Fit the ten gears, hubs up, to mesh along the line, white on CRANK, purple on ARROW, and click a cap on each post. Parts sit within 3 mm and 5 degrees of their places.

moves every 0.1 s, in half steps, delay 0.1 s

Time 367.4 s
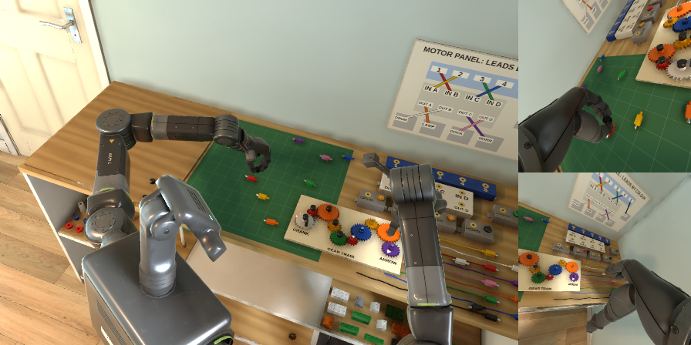C546 R591683395500600500575500566096t515488623i521606624m504606625r487607622l472604602e575676311 L514740483500600500414500449011t515466624i523440625m506439625r490457556l478458551e414693474

L601498429500526500500e598490503
L600498428501524498500e599490496
L599496425501524498500e601492490
L597496424501524498500e599496485
L596496423498522499500e599494478
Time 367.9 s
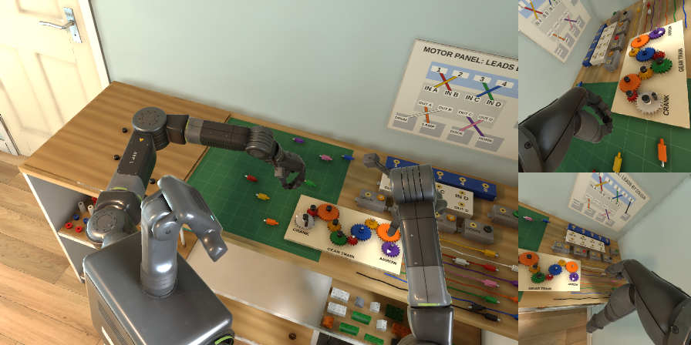C546 R591683395500600500575500566096t515488623i521606624m504606625r487607622l472604602e575676311 L539740466500600500405500468011t515466624i523440625m506439625r490457556l478458551e438691473

L594498422498520499500
L594496422501520498500
L592498421501520498500
L592498421501516498500
L590498422e595500444
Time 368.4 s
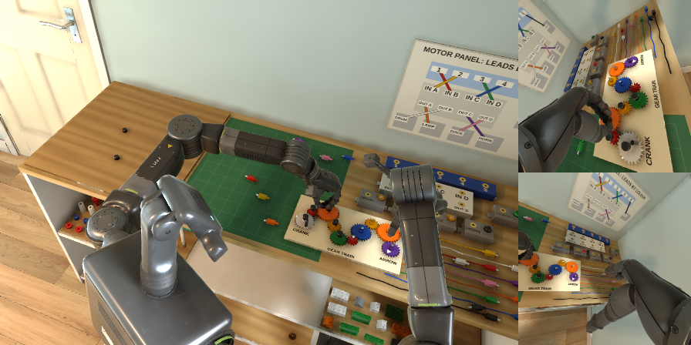C546 R591684395500600500575500566096t515488623i521606624m504606625r487607622l472604602e575676311 L563740447500600500401500485011t515466624i523440625m506439625r490457556l478458551e463692465

L581500428e587498441
L569504439e572502446
L553512453e558508454
L536518469
L523518479
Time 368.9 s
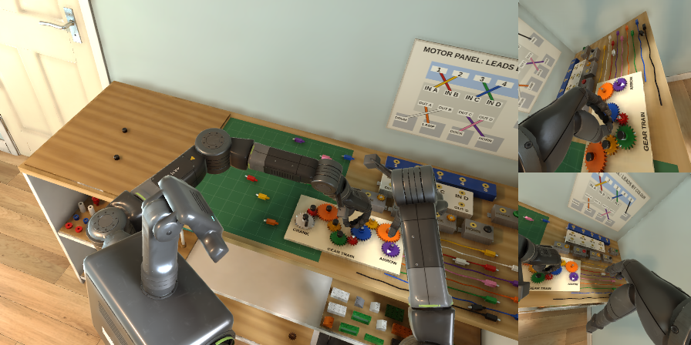C546 R591683395500600500575500566096t515488623i521606624m504606625r487607622l472604602e575676311 L579742433500600500401500486011t515466624i523440625m506439625r490457556l478458551e479692453

L509518489498502499500
L500516496
L497512501
L497508501
hold
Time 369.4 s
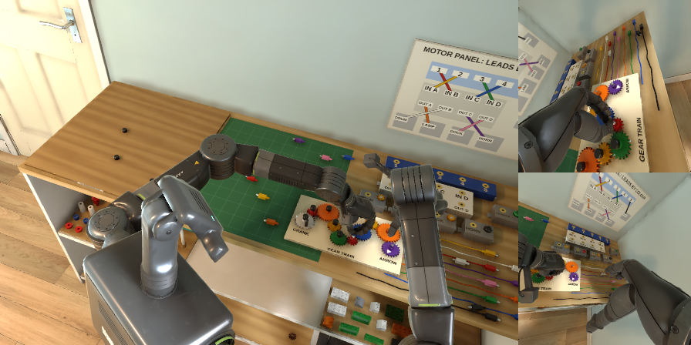C546 R591684395500600500575500566096t515488623i521606624m504606625r487607622l472604602e575676311 L581747432500600500401500486011t515466624i523440625m506439625r490457556l478458551e481695452

hold
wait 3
L493498500
hold
hold
hold
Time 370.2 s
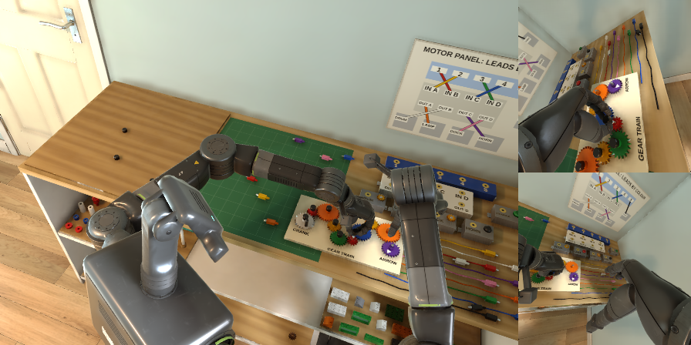C546 R591684395500600500575500566096t515488623i521606624m504606625r487607622l472604602e575676311 L581747432500600500401500486011t515466624i523440625m506439625r490457556l478458551e480695452

L496506500
L494516501
L494520501
L497512501
L497508501
L498508499
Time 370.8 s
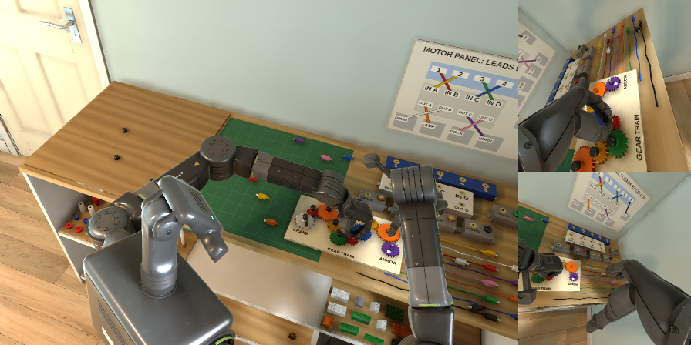C546 R591684395500600500575500566096t515488623i521606624m504606625r487607622l472604602e575676311 L580750432500600500401500486011t515466624i523440625m506439625r490457556l478458551e480697452

L497508501
L497508501
L496508500
hold
L496500500
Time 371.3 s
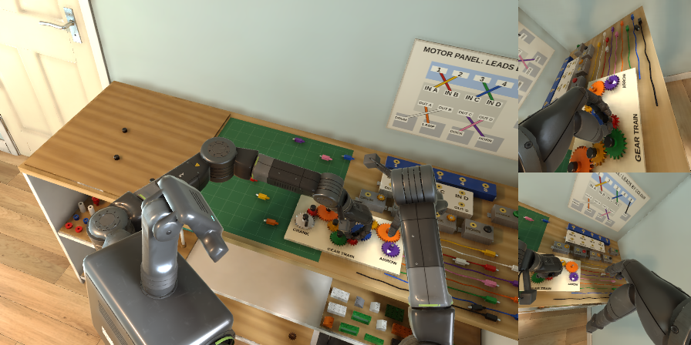C546 R591684395500600500575500566096t515488623i521606624m504606625r487607622l472604602e575676311 L580753432500600500401500486011t515466624i523440625m506439625r490457556l478458551e480698452

hold
L497498501t501496499i500501500m500504499l501501501
Lt501495498r500500501
Lt501496499
Lt500498499m500502499
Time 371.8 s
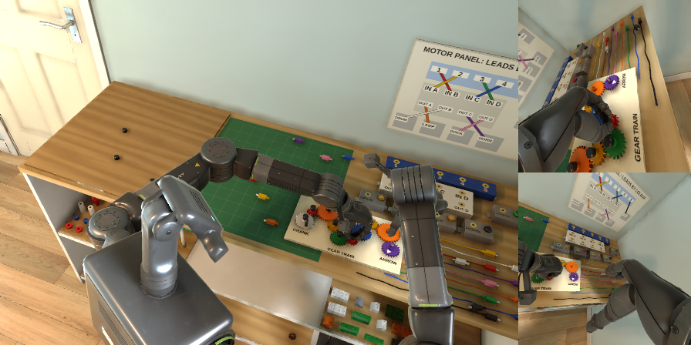C546 R591683395500600500575500566096t515488623i521606624m504606625r487607622l472604602e575676311 L580753432500600500401500486011t516466624i524439626m506439625r490457557l478459552e480698452

L496498500500498500500t499500500i500501500m500500499r500500499l500499499
Lt499501500i500499500m500499500
L497496501t499501500i500498500m500498500
L497492501t500502500i500497500m500498500
L498486499t500503500m500498500
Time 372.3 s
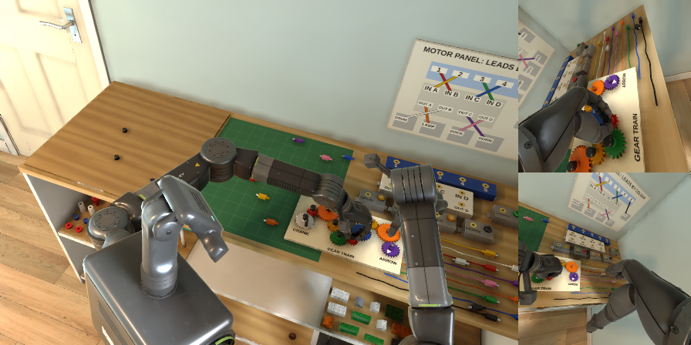C546 R591684395500600500575500566096t515488623i521606624m504606625r487607622l472604602e575676311 L580752432500600500401500485015t515468624i524437626m506437625r490457556l478458551e480698452

L500478500501502498500i500498500r500500501l500501501
L504474500502502494500t500502500r500500503l501502504
L511476505502500489500r500501504l500501503
L517484506501500487500r500502507l501502506
L517494506501500487500
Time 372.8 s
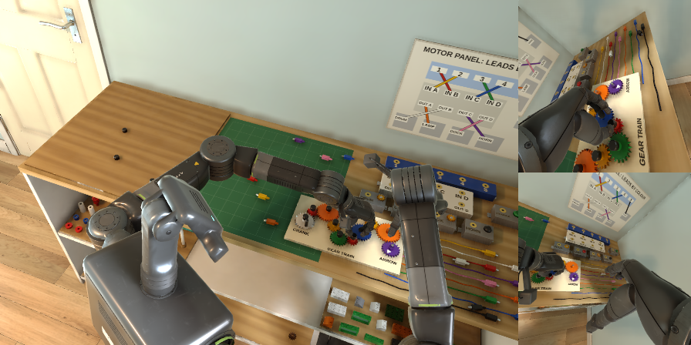C546 R591683395500600500575500566096t515488623i521606624m504606625r487607622l472604602e575676311 L583748433505600501401506486019t515470624i524436626m506435625r490459561l478460555e480697452

L512500503r500500503l500500503
L504502500500500496500r500500502l500500502e502500497
L500504500
L497510501
L496520500r500501501
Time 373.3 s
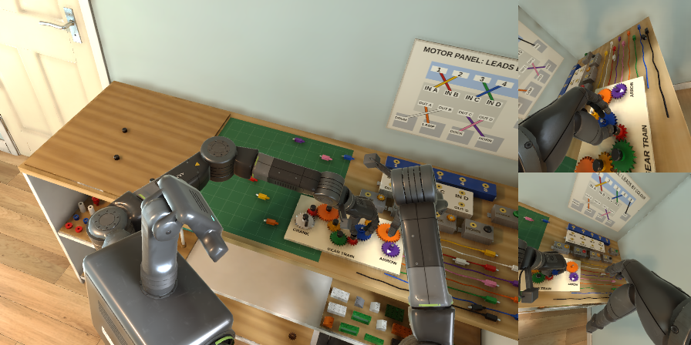C546 R591683395500600500575500566096t515488623i521606624m504606625r487607622l472604602e575676311 L585749433510600501401510486019t515470624i524436626m506435625r490459565l478461559e480697452

L497528501t500501501
L497536501500500500500
L499538502t501503501
hold
L501524503t501504502
